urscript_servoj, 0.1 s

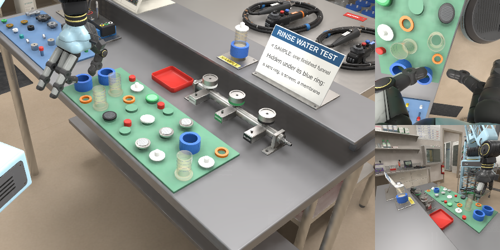R joints 13 45 33 110 -39 38 -120, 665 140 939, -1 0 -100, -97 25 1, 42, tips 0 -35 159, 30 125 157, 0 30 160, -30 125 157. Torso joints 596. Camera -231 -595 1626, 73 32 -60, 42 -91 4
servoj([0.2228, 0.7896, 0.5838, 1.9124, -0.6869, 0.6639, -2.1013])
rq_move(184)
set_thumb([0.000, -0.035, 0.159])
set_index([0.030, 0.125, 0.157])
set_middle([0.000, 0.030, 0.160])
set_ring([-0.030, 0.125, 0.157])
set_torso([0.596])

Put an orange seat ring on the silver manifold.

servoj([0.1964, 0.8314, 0.5525, 1.9107, -0.7250, 0.6230, -2.0870])
rq_move(205)
set_thumb([0.000, -0.036, 0.162])
set_index([0.030, 0.122, 0.159])
set_middle([0.000, 0.023, 0.158])
set_ring([-0.030, 0.122, 0.159])
